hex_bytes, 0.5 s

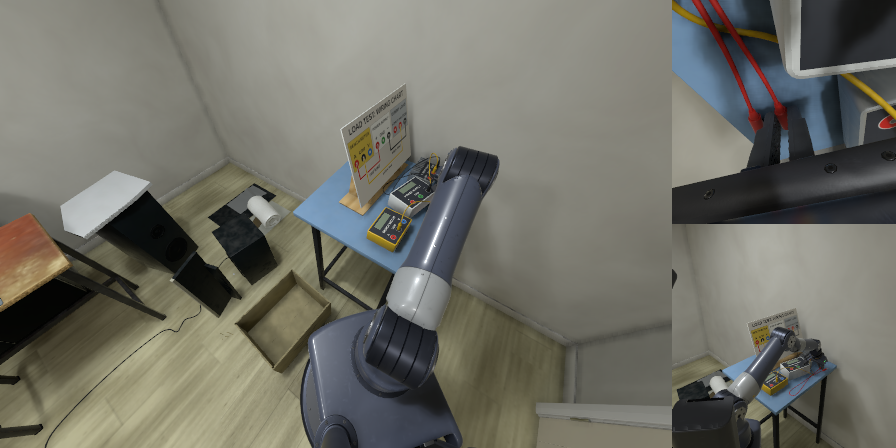R 472 672 707, 26 91 33, -79 0 62, 11. Base. Camera 687, 0 79 61, 100 0 0

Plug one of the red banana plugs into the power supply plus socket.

87E7AC5D98AFA1FA05FFF800800800
